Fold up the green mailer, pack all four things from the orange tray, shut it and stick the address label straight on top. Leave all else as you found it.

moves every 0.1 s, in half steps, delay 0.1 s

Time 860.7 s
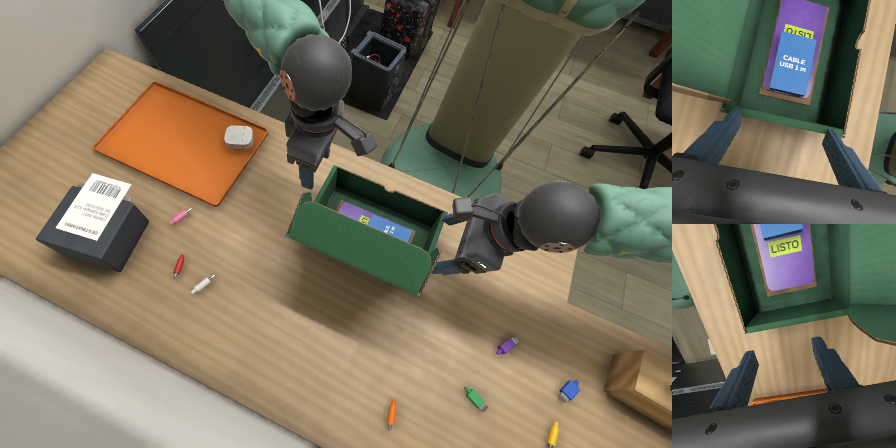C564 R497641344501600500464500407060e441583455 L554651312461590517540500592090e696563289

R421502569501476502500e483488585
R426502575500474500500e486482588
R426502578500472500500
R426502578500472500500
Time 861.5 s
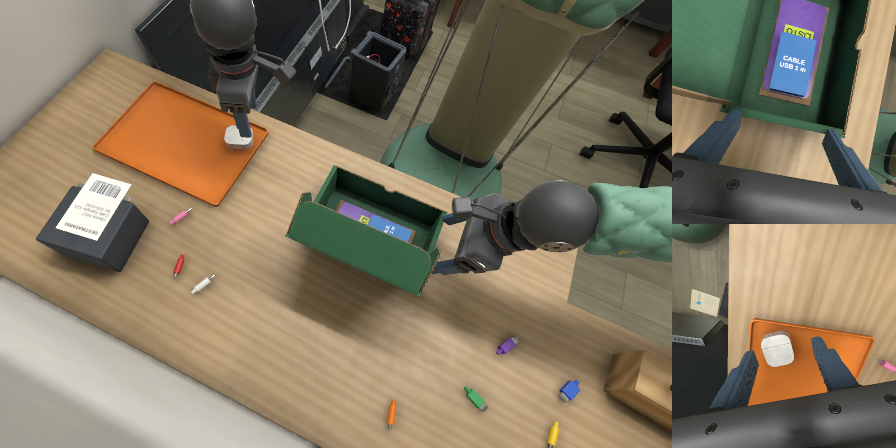C564 R465646372500600500498500400060e437575493 L554651313461590517540500592090e696563289

R455536523
R486512508
hold
hold
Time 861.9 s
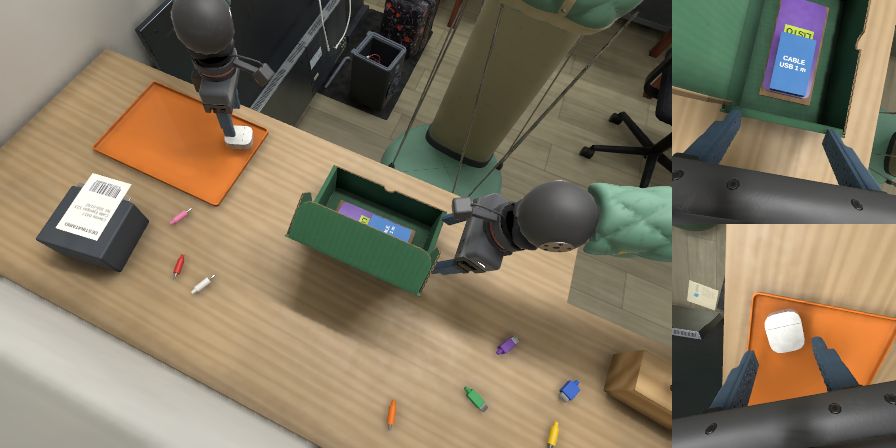C564 R457652376500600500499500400060e437576500 L554651313461590517540500592090e696563289

hold
hold
R504496499
hold
hold
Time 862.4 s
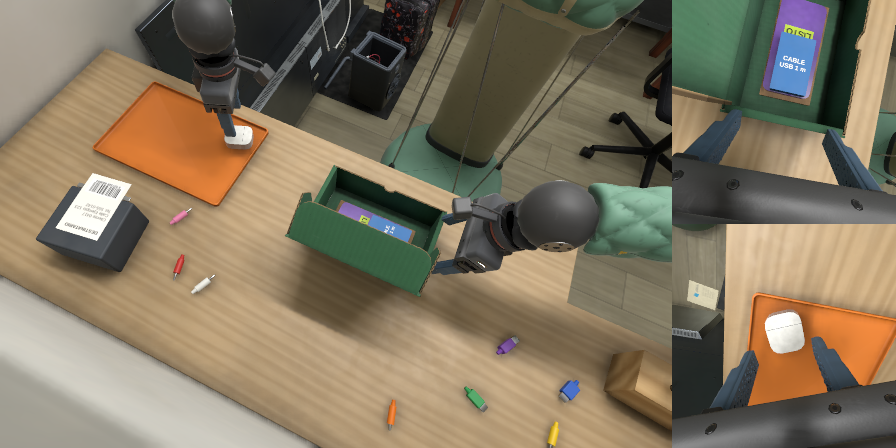C564 R458652376500600500499500400060e437576500 L554651313461590517540500592090e696563289

hold
R504524499
R506552498e500516480
R506566501
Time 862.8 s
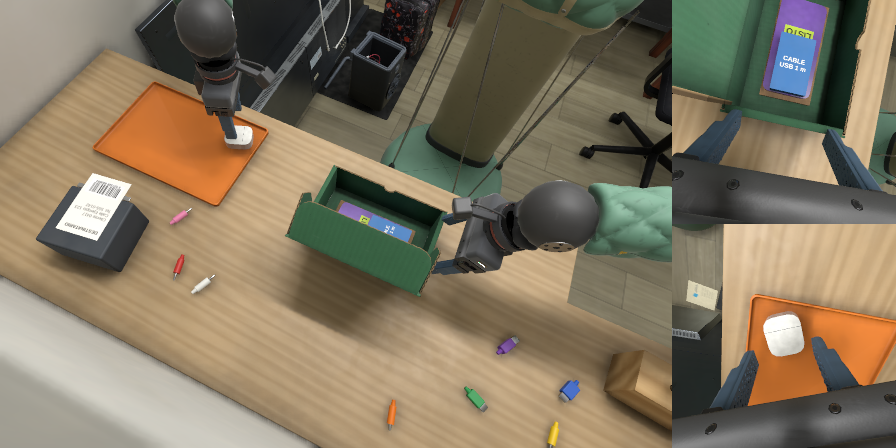C564 R458657376500600500499500400060e437578498 L554651313461590517540500592090e696563289

R503558500498500501500
R503540500
R503520500
R503506500
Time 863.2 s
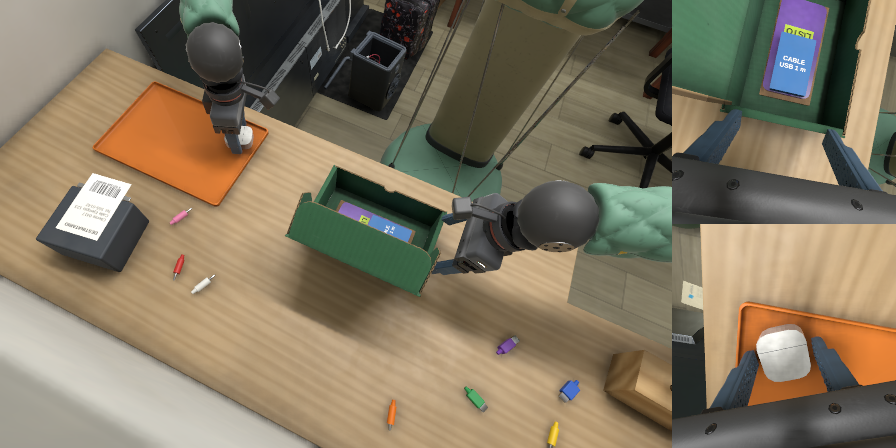C564 R458666376500600500499500400060e438580497 L554651313461590517540500592090e696563289

hold
hold
R503496500500500500496
hold
R503496500500500500476
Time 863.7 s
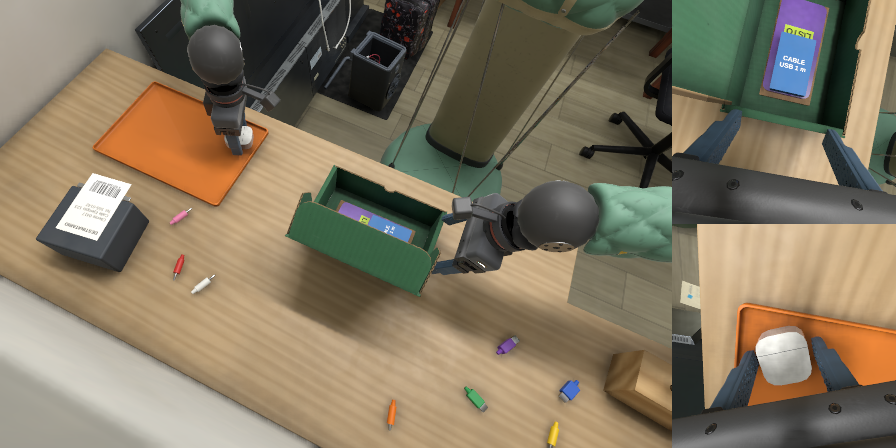C564 R458667376500600500499500400060e438581497 L554651313461590517540500592090e696563289

hold
hold
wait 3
R501478502
R503458500
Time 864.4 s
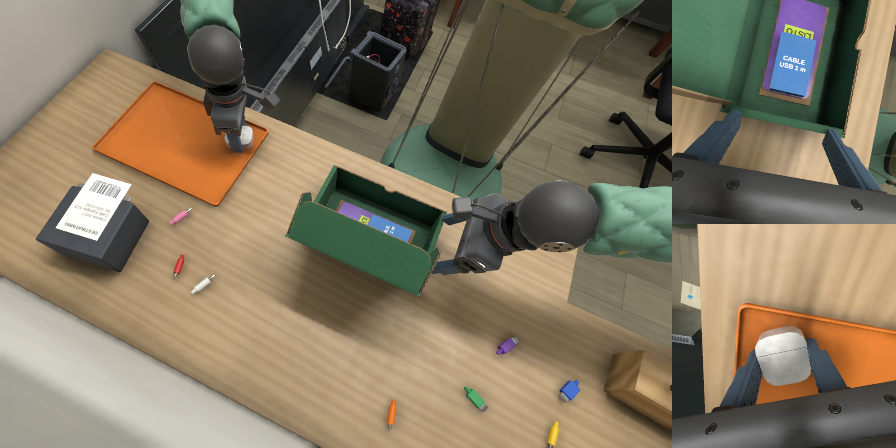C564 R458667376500600500499500400047e438581497 L554651313461590517540500592090e696563289

R510430493500502500500
R520414483500506500500
R540422460500510500500
R560446443500514500500e497504422
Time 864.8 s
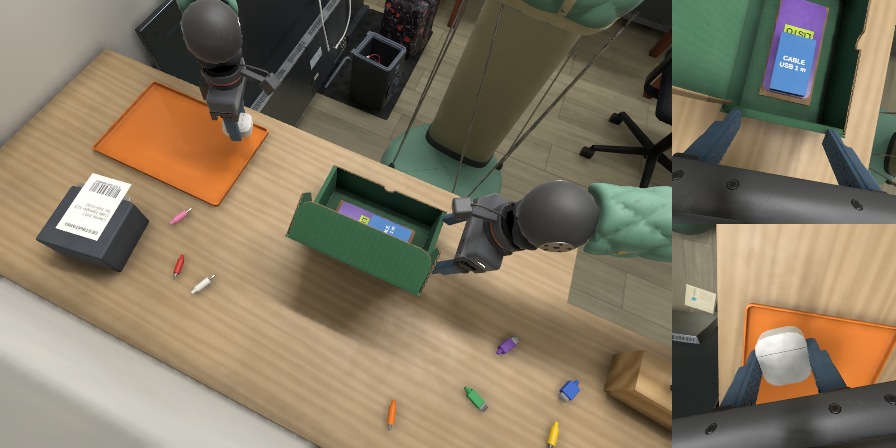C564 R460653374500600499496499400047e437577497 L554651313461590517540500592090e696563289

R575458429500518500500e498508404
R573458428500520500500e502508402
R576464431500518500500e506514404
R581470435500518500500e509512401
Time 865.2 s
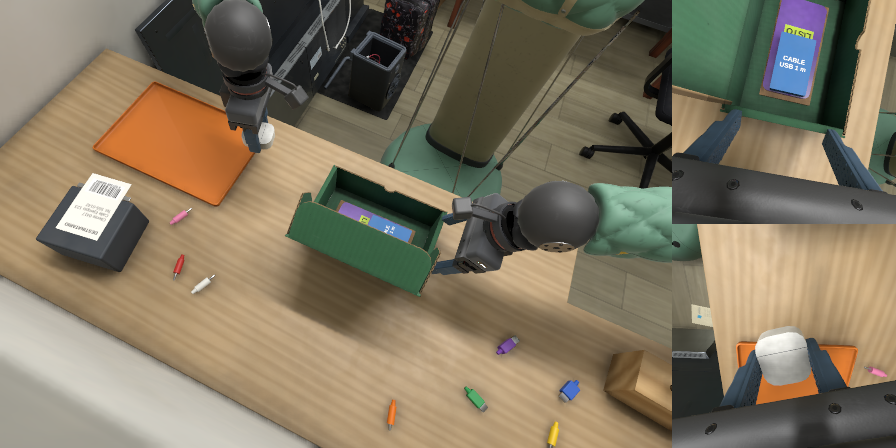C564 R476644358500600500482500402047e437578478 L554651313461590517540500592090e696563289

R587482440500520500500
R591492445500520500500
R595498447500520500500
R595498447499518498500
